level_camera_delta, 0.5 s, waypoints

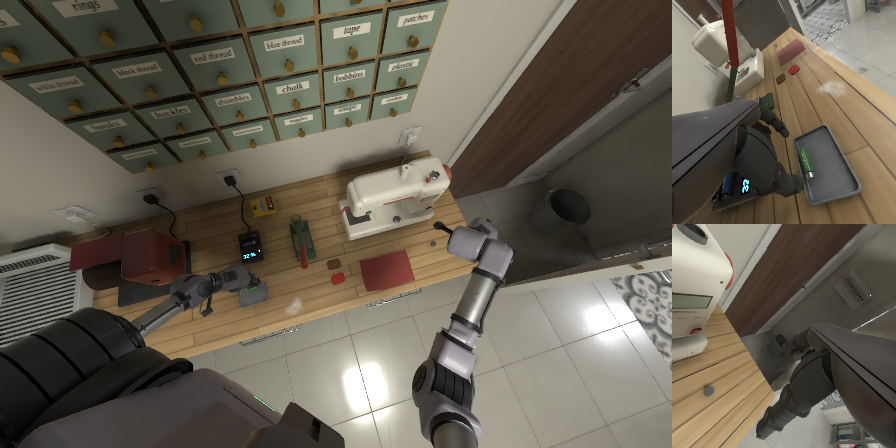R 417 744 243, 19 98 -2, 76 -13 64, 96, tips 15 -12 123, 26 105 124, 5 106 125, -16 106 122, -40 102 103. L -324 923 119, 1 100 1, -91 2 -42, 38, tips 15 -10 124, 24 -83 126, 5 -43 74, -11 -40 66, -27 -37 59. Base. Camera 988, 0 93 36, 100 0 0

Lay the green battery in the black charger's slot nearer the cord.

R500500500 L498506495500503500501t500500500i500500500m500500500r500500500l500500500 B500500500
